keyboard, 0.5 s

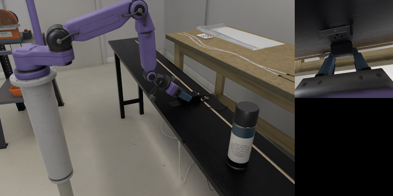R 158 549 1009, 74 62 26, -33 0 94, 48. Camera 582, -2 48 88, 100 3 0

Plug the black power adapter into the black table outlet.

> a11 r20 s4 z18
